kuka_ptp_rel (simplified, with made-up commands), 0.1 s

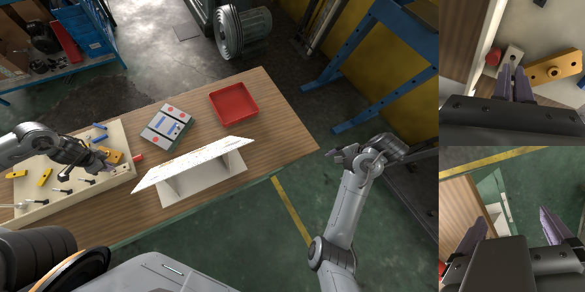R joints 25 12 -1 87 28 -115 17, 541 -360 126, 0 0 -100, -74 -67 0, 94. L joints 94 111 -121 121 -66 -15 69, 198 522 88, 0 0 -100, 47 88 0, 11. Torso joints 570. Base. Camera 212 21 777, 34 13 -93, 37 -93 0

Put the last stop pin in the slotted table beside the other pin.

R: PTP_REL {A1 -0.12, A2 0.02, A3 0.00, A4 0.11, A5 0.01, A6 -0.04, A7 0.00}
L: PTP_REL {A1 0.08, A2 -3.37, A3 -0.14, A4 0.03, A5 0.04, A6 0.18, A7 3.39}
L: GRIP(0.4)
